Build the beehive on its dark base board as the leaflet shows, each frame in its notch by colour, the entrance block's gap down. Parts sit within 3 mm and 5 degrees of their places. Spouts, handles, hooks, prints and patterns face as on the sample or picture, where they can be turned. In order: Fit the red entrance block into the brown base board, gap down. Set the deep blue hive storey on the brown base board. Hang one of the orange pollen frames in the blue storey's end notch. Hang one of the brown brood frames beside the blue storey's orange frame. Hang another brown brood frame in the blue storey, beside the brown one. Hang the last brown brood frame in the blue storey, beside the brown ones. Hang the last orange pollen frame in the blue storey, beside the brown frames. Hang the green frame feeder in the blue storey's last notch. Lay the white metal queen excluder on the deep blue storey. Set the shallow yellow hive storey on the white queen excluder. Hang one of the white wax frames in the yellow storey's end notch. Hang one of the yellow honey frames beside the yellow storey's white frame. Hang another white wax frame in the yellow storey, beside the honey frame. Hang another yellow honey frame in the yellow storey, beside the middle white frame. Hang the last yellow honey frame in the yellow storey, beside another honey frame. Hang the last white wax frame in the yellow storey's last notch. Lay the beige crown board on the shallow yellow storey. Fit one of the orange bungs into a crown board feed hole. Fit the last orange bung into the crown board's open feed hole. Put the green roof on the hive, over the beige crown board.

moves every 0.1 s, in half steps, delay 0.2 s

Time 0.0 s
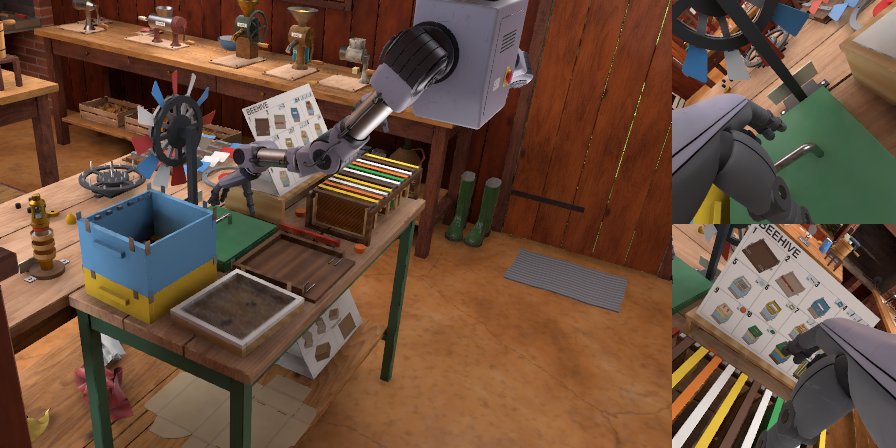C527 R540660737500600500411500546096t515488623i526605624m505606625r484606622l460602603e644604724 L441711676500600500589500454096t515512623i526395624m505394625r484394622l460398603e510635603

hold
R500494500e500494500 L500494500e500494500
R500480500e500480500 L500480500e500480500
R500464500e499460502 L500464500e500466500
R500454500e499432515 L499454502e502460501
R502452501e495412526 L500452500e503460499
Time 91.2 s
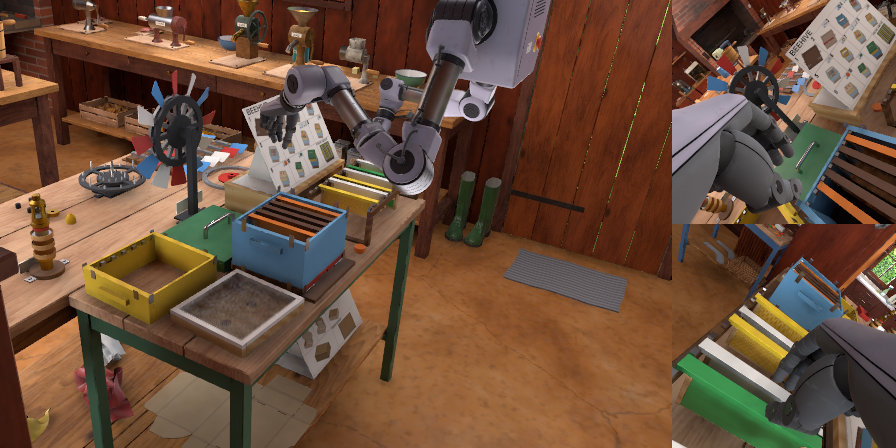C527 R551698757497600494455493411021t515528625i522565626m505565625r489540566l473538559e622635735 L477640631495600508556510418023t515472624i522434625m505434625r489460566l473462559e549624558

R500536500t500504499i500497499m500498500
R500520500t500507499i499494499m500495500
hold
Rt500499500i500498500m500503501
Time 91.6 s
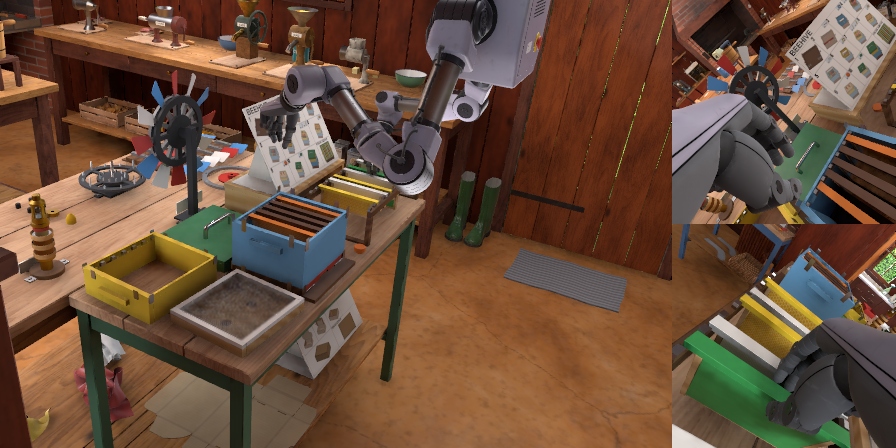C527 R551708757497600494455493411017t515530624i522563625m505562624r489540566l473538559e617635734 L476640631495600508556510418023t515472624i522434625m505434625r489460566l473462559e549624558

R501504498500502500500t501511497i500496499m500497499r500500499l500500499
Rt503523492i499491497m500491496r500500497l500500497
Rt504531487i499487495m500487494
R501498498r500500497l500500497
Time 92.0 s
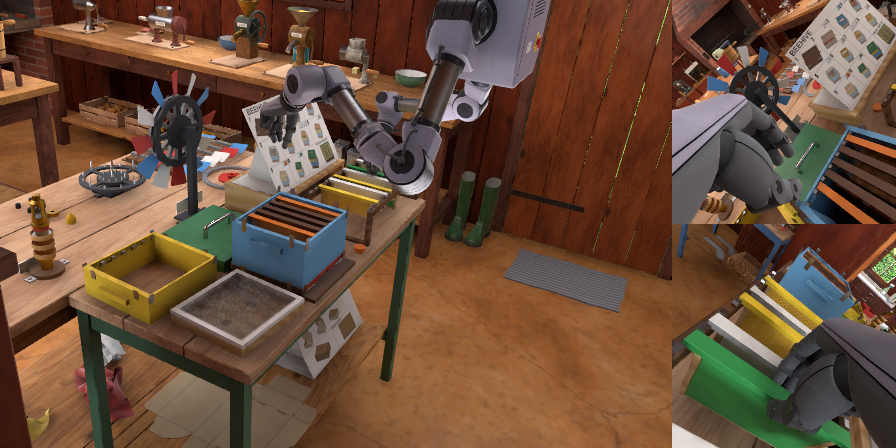C527 R551708757497600494454493411014t515532624i522561625m505561625r489540565l473538559e617635734 L476640631495600508556510418023t515472624i522434625m505434625r489460566l473462559e549624558

R501478498t504530487i499485494m500486493r500500497l500500498
R500452500m500486494l500500498
R499424502r500500497l500500498
R500406500
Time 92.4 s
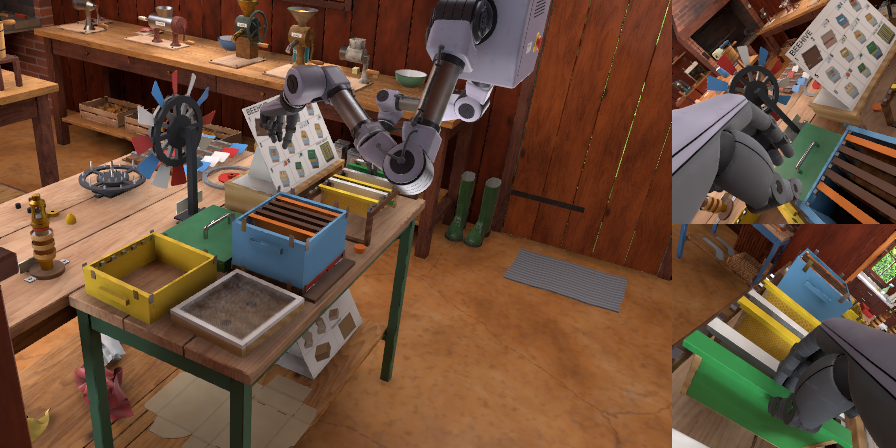C527 R551705756497600494454493411012t514534624i522561625m505561624r489540561l473538555e618635734 L476640631495600508556510418023t515472624i522434625m505434625r489460566l473462559e549624558

R500400500r500501497l500501498
R496398499
R478408490498508499500
R456424480498518499500r500501499l500501499
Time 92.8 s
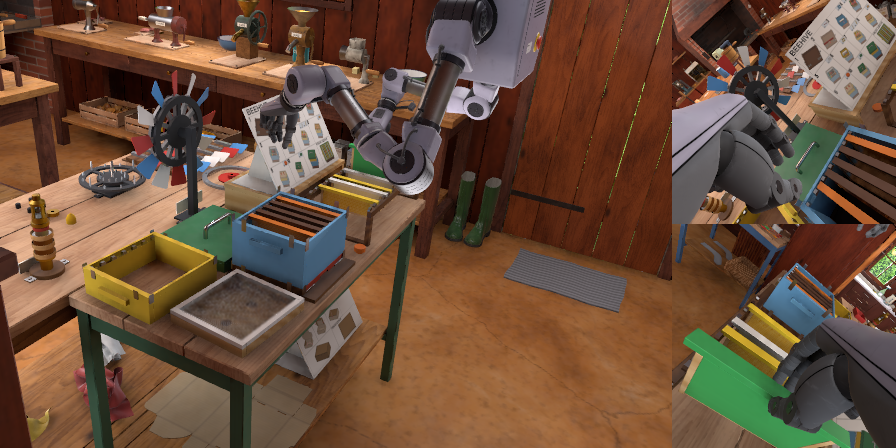C527 R551684756497600494454493412012t514534624i522561625m505561625r488541558l473538553e626634737 L476640631495600508556510417023t515472624i522434625m505434625r489460566l473462559e549624558

R432442469500526500500
R416460461500530500500
R409468459499534502500r500501499l500501499
R410468459499534502500
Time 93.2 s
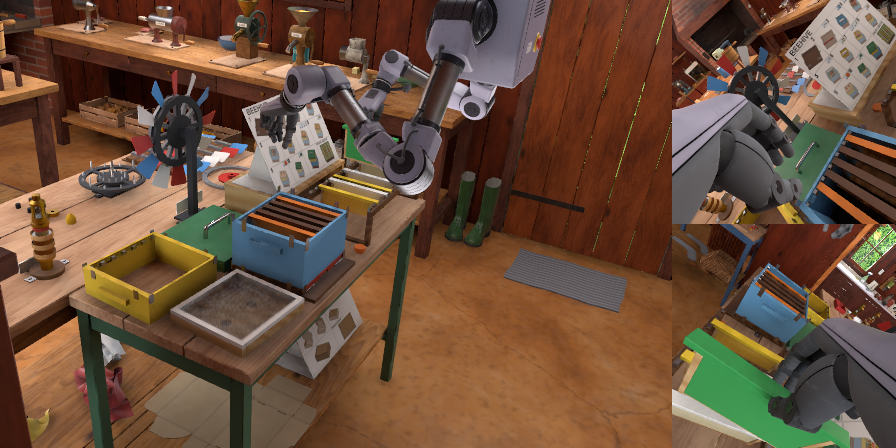C527 R540669752496600495441494419012t514534624i522561625m505561625r488542557l472539552e623634737 L477640631495600508556510418023t515472624i522434625m505434625r489460566l473462559e549624558

R412468460500534500500
R418470462500532500500
R434476470502524501500
R456484480502516501500
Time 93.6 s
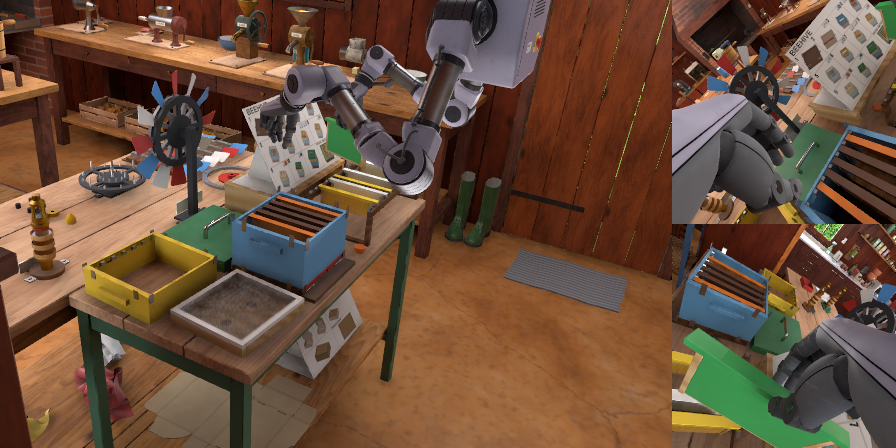C527 R520663743495600495423493437012t514534624i522561625m505561625r488543556l472540551e606637722 L476640631495600508556510418023t515472624i522434625m505434625r489460566l473462559e549624558

R476492489
R492496497500504500500
hold
hold
